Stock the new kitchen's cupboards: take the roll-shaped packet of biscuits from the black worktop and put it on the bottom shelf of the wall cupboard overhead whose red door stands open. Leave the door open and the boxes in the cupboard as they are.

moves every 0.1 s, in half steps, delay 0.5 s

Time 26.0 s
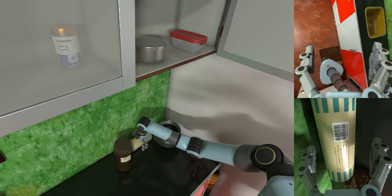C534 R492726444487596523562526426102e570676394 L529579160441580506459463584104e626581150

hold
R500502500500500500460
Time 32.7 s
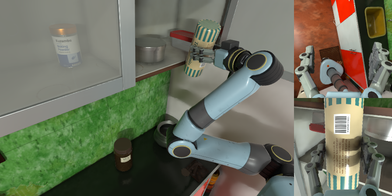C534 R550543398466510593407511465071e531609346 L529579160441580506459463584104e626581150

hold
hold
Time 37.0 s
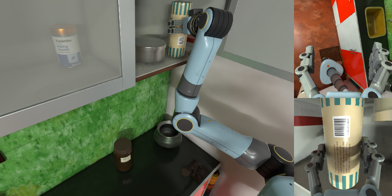C534 R531533422479523595402502478071e537599365 L529579160441580506459463584104e626581150

R502500501500500500525
hold
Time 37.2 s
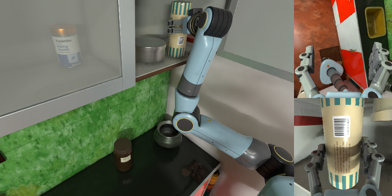C534 R531533423480525595402502479071e537598365 L529579160441580506459463584104e626581150

hold
hold
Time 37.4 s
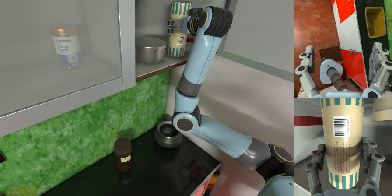C534 R531533423480525595402502479071e537598365 L529579160441580506459463584104e626581150

hold
hold
R501498498
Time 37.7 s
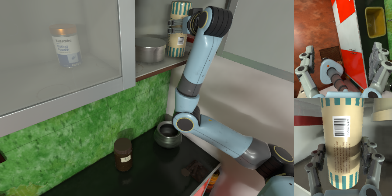C534 R531533423480525595402502479072e538598365 L529579160441580506459463584104e626581150

R502498489
R505496477
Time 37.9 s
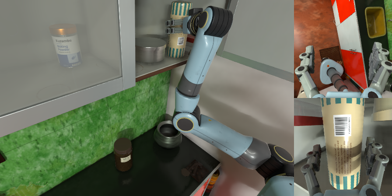C534 R531533423480525595402502478092e538598365 L529579160441580506459463584104e626581150

R509494465
R510492456
R511492447
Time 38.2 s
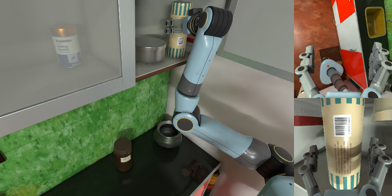C534 R531533423480525595402502479096e538598365 L529579160441580506459463584104e626581150

R511494440502500501503
R508506433503494507500
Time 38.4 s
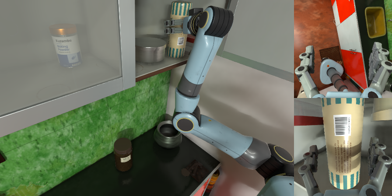C534 R531533422480525595402502479096e537598364 L529579160441580506459463584104e626581150

R503520430506490513504
R499526437506486516500
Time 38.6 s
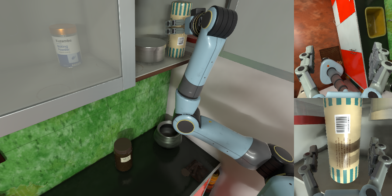C534 R532533418479524595402502478096e537598362 L529579160441580506459463584104e626581150

R496528445506486516500
R495526456504488515500
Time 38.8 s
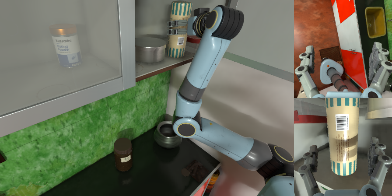C534 R533532412479524595402502478096e536597358 L529579160441580506459463584104e626581150

R497522462504490512500
R498516470503492509500
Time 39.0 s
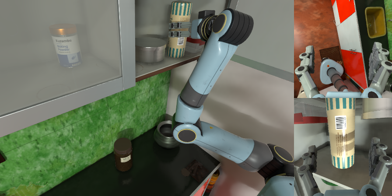C534 R534533405476522595403499476100e535597352 L529579160441580506459464584104e626581150

R498512477502494508500
R499508490
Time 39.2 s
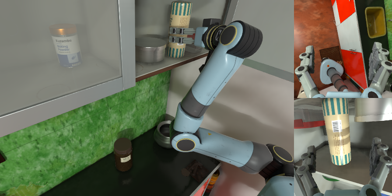C534 R534535398470518594405494470101e533601347 L529579160441580506459463584104e626581150

hold
hold
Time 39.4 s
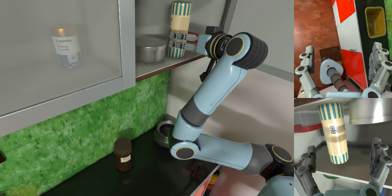C534 R533538393465514593406490466101e531605342 L529579160441580506459463584104e626581150

hold
hold
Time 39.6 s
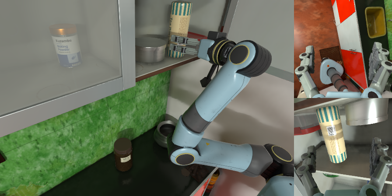C534 R533540390462512592408487463101e531608339 L529579160441580506459463584104e626581150

hold
hold
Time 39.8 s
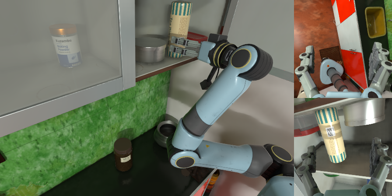C534 R533540389461511591408486463101e530609337 L529579160441580506459463584104e626581150

hold
hold
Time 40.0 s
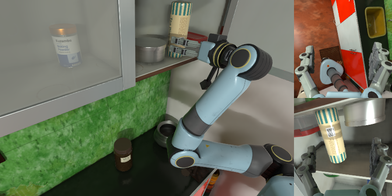C534 R533540390461511591408486463101e530609337 L529579160441580506459463584104e626581150

hold
hold
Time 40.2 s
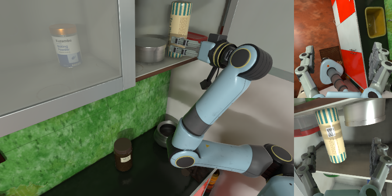C534 R533540389461511591408486463102e530609337 L529579160441580506459463584104e626581150

hold
hold
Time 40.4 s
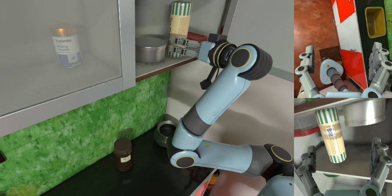C534 R533540389461511591408486463101e530609337 L529579160441580506459463584104e626581150

hold
hold
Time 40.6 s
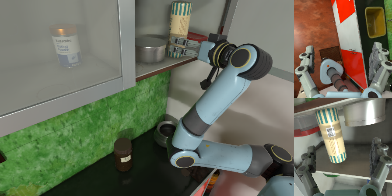C534 R533540389461511591408486463101e530609337 L529579160441580506459463584104e626581150

done
